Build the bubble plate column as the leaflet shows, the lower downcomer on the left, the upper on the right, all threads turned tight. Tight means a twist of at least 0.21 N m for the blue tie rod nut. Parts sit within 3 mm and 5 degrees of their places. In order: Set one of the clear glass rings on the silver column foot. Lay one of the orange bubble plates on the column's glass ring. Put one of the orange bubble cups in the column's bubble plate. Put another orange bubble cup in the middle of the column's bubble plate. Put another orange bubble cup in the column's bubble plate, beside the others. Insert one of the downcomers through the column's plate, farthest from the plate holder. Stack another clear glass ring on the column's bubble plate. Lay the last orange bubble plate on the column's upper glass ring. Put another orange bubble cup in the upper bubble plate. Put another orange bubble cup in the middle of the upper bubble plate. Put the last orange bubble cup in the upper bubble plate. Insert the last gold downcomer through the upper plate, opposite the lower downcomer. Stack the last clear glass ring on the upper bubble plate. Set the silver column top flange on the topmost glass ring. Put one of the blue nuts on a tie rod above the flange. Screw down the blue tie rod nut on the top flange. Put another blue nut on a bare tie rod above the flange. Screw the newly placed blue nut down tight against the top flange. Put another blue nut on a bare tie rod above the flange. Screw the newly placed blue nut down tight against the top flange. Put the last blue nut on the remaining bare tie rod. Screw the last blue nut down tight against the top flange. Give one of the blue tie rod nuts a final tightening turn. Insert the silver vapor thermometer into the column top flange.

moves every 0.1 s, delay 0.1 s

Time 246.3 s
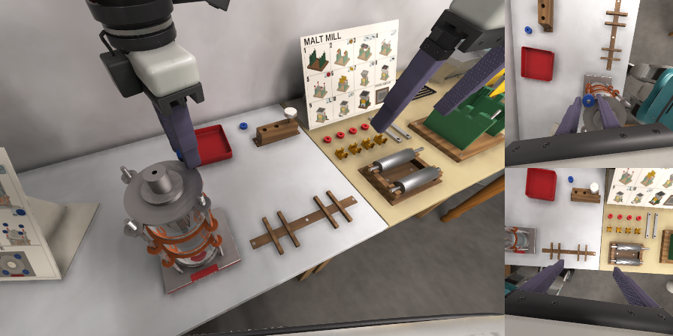C551 R564554324495599513595500533120e624512273 L472565314499600500577501436037e404496285 E496551

L500500500500442499500e504485492
L500500500500443500500
L500499500500443500500e506485491
L500500500500442500500
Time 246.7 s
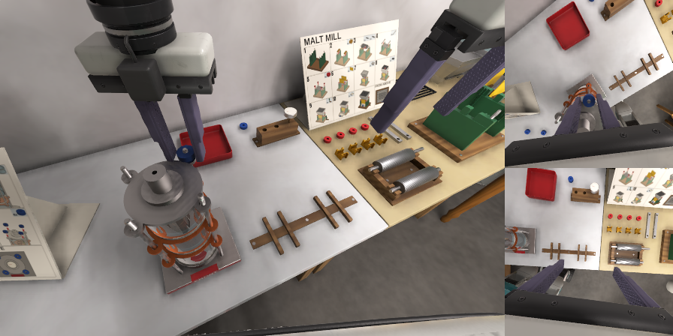C551 R564554324495599513595500533120e624512273 L472565315500600500598500519037e406490281 E496551

L500500500500442500500e507484490
L500500500500442500500
L500500500500442500500e509483489
L500500500500443500500
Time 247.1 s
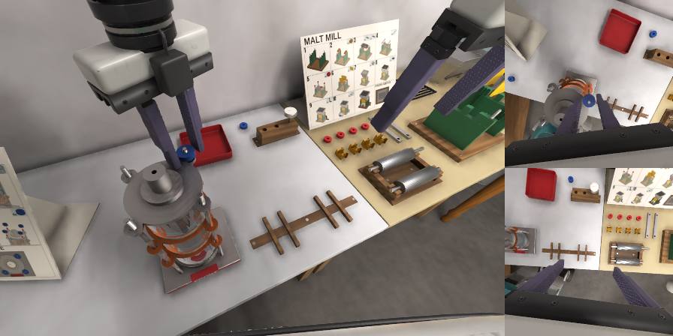C551 R564553324495599513595500533120e624512273 L472565315500600500547501588037e410483277 E496551

L500500500500443500500
L500500500501446500478e512484488
L500500500501467500500
L501499500500489500500
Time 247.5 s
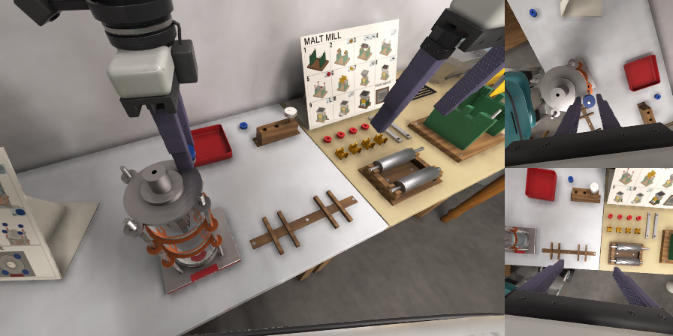C551 R564553324495599513595500533120e624512273 L472565315500600500477499597029e414477272 E496551

hold
hold
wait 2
L500500499500525499500
L500500499500549499500e487514510
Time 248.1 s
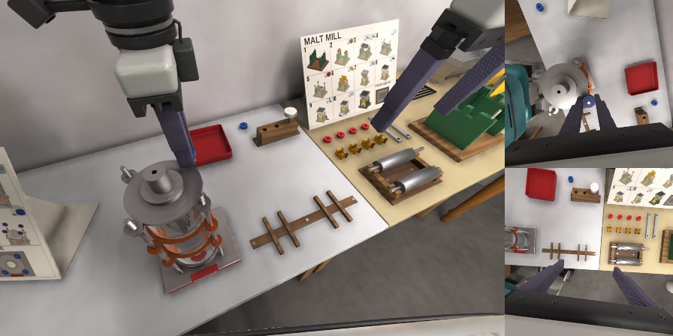C551 R564553324495599513595500533120e624512273 L472565315499600500480500598028e413478273 E496551

L500500499500557500500
L500500499500558500500
L500500499499558500500e490517511
L500500499499558500500
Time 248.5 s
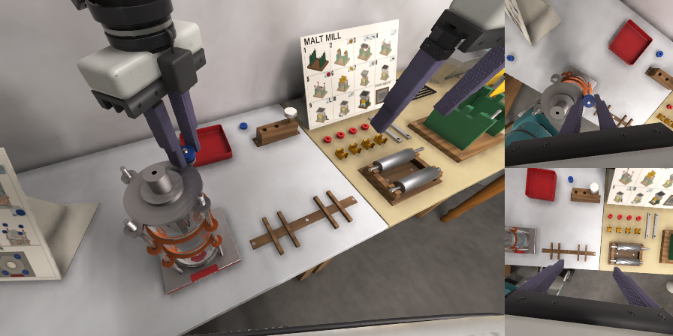C551 R564554324495599513595500533120e624512273 L472565315500600500562500579028e408485278 E496551

L500500499499558500500e493516510
L500500499499558500500
L500500499500558500500e495515509
L500500499500558500500
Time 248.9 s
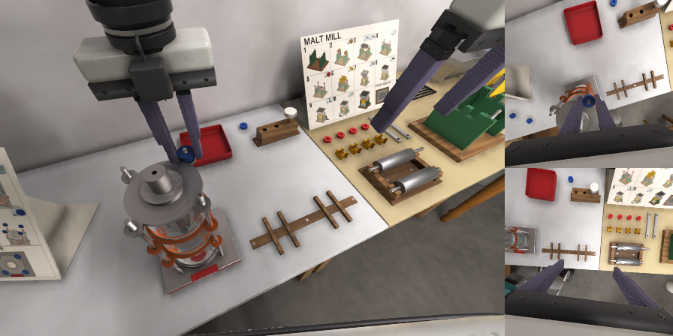C551 R564554324495599513595500533120e624512273 L473565315500600500600500502028e405492282 E496551

L500500499500558500500
L500500499500558500500e497514507
L500500499500558500500
L499500499500558500500e498512506
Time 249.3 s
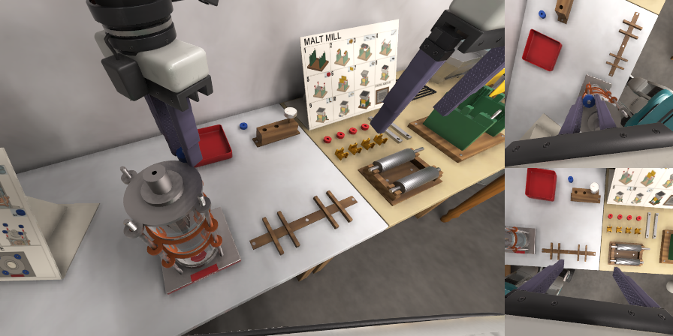C551 R564554324495599513595500533120e624512273 L473565315500600500564500423028e403499286 E496551

L499500499500558500500
L499500499500558500500
L499500499500558500500e499511505
L499500499500558500500
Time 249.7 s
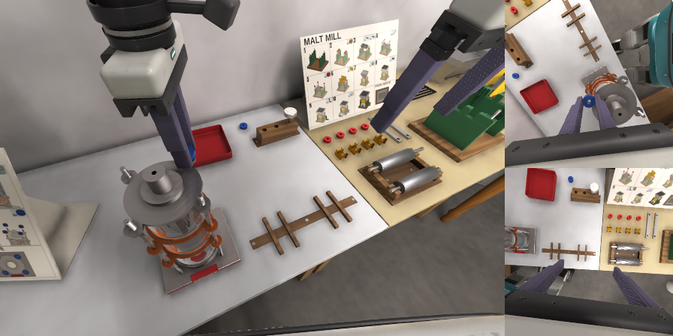C551 R564554324495599513595500533120e624512273 L473565315500600500481500402028e402505288 E496551

L499500500500558500500
L499500500501558500500e500510504
L499500500501558500500
L499500500500558500500
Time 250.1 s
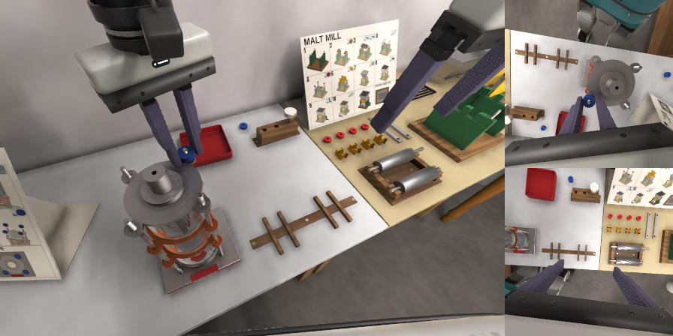C551 R564554324495599513595500533120e624512273 L473565315500600500412500452028e402510291 E496551

L499500500500558500500e501510504
L500500500500558500500
L500500500500558500500e500509503
L500500500500554500510
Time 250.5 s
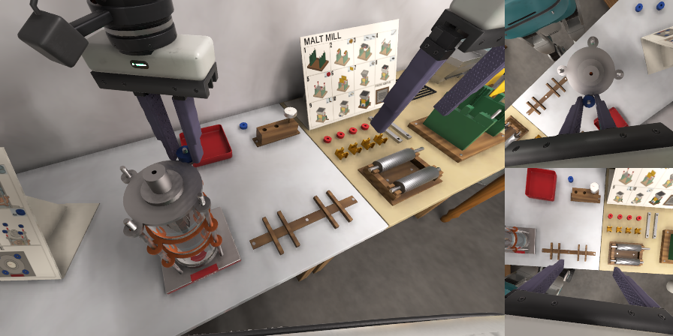C551 R564554324495599513595500533120e624512273 L473565315500600500408500538028e403514293 E496551

L500500500500533500509
L500500500500511500500
hold
hold
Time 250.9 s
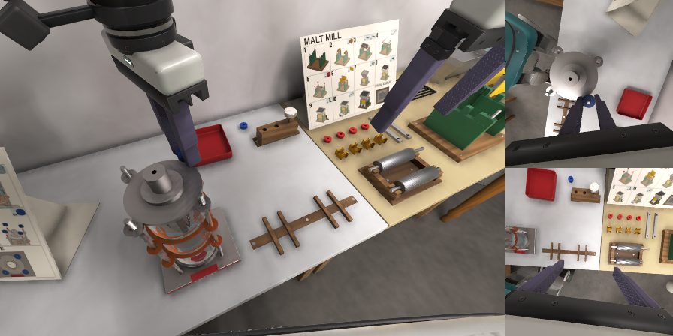C551 R564553324495599513595500533120e624512273 L473565315500600500430500572038e403516293 E496551

hold
L500500500500496500500
L500500500500477500500
L500500500500457500500e498491496
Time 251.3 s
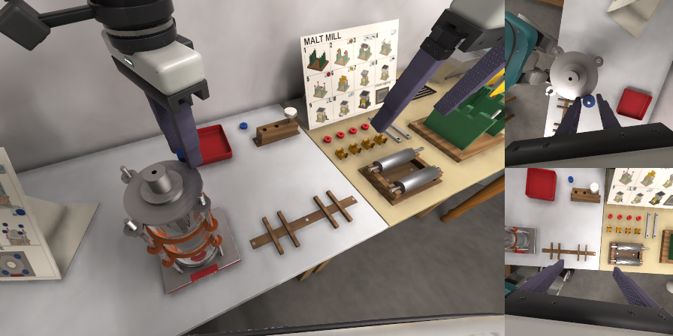C551 R564554324495599513595500533120e624512273 L473565315500600500425500566037e403515293 E496551

L500500500500448500500
L500499500500446500500
L500500500500446500500e498488495
L500500500500446500500
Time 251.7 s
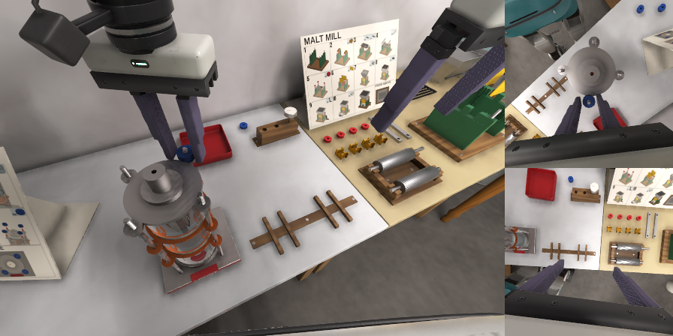C551 R564553324495599513595500533120e624512273 L473565315500600500400500494037e403510291 E496551

L500500499500446500500
L500500500500446500500e499490495
L500499500500446500500
L500500500500446500500
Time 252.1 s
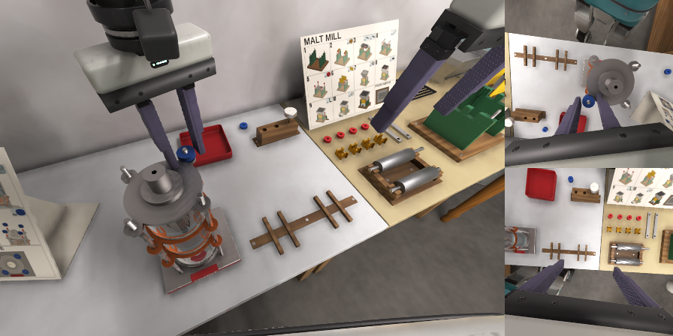C551 R564553324495599513595500533120e624512273 L472565315500600500437500423037e402506289 E496551

L500500500500446500500e501488495
L500500500500446500500
L500500500500446500500
L500500500500446500500e502487494
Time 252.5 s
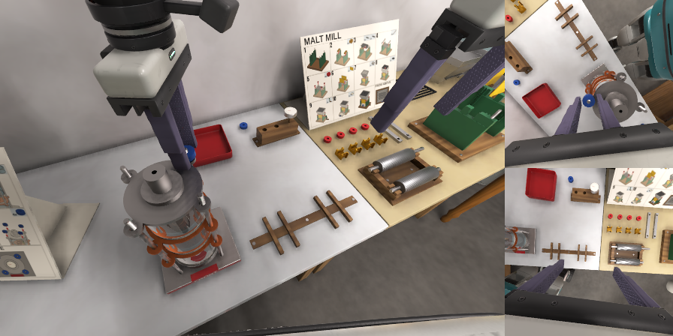C551 R564553324495599513595500533120e624512273 L472565315500600500514500401037e403502287 E496551

L500500500500446500500
L501500500500446500500e503486493
L500500500499446500500
L500499500500449500478
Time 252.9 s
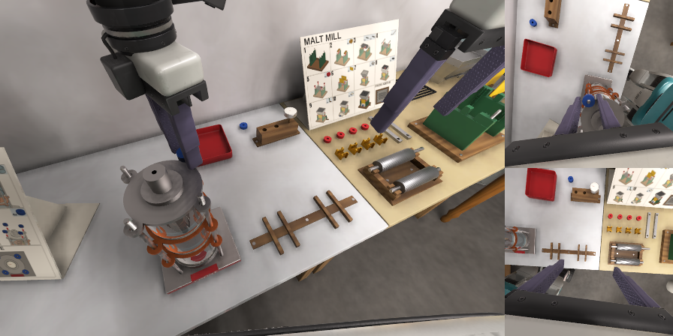C551 R564554324495599513595500533120e624512273 L473565315500600500583500444037e404495284 E496551

L500500500500469500500
L500500499500490500500
hold
L500500500500500500500
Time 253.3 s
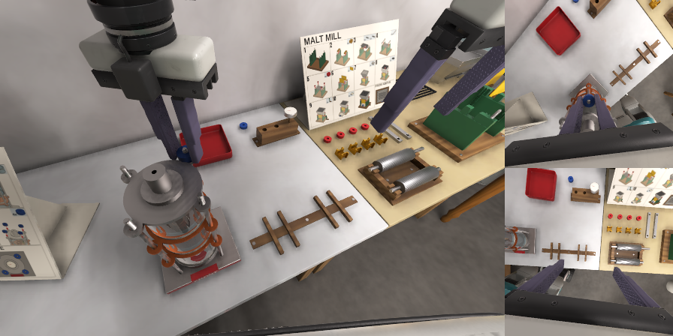C551 R564553324495599513595500533120e624512273 L473565315500600500598500479027e405494283 E496551

hold
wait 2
L500500500500523500500e498503501
L500500500500545500500
L500500500500552500500e496512506
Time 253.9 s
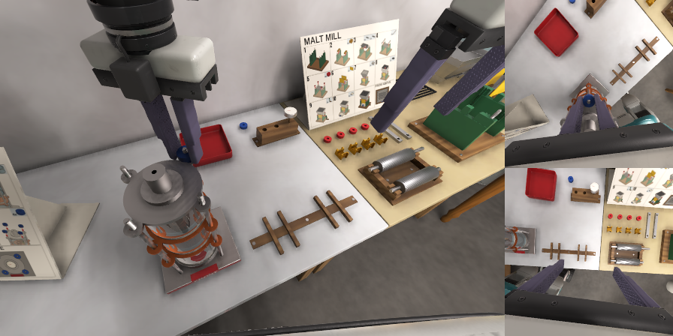C551 R564553324495599513595500533120e624512273 L472565315500600500590500456027e404496285 E496551

L500500500500553500500
L500500500500553500500e497511505
L500500500500553500500
L500500500500553500500
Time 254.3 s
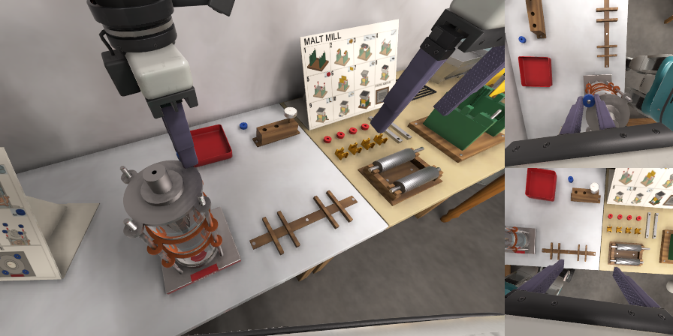C551 R564554324495599513595500533120e624512273 L472565315500600500531500405027e403501287 E496551

L500500499500553500500e499511505
L500500499500553500500
L500500499500553500500e499510504
L500500499499553500500
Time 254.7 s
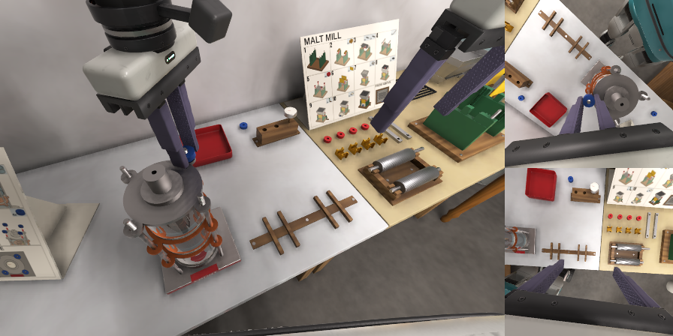C551 R564554324495599513595500533120e624512273 L472565315500600500452500412027e402506289 E496551

L500500499499553500500
L500500499500553500500e500509504
L500500499500553500500
L500500499500553500500
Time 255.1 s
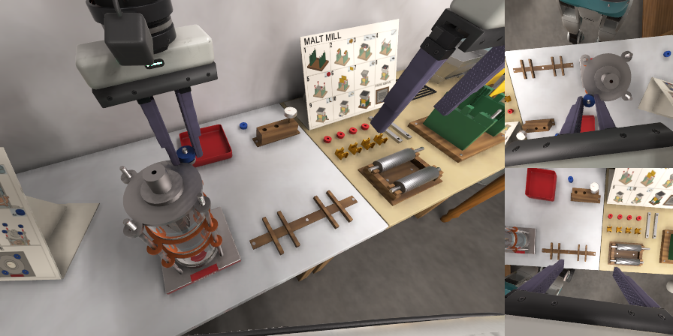C551 R564554324495599513595500533120e624512273 L473566315500600500403500474027e402511291 E496551

L500500499500549500500e501508503
L500500499500530500500
L499500499500511500500
hold
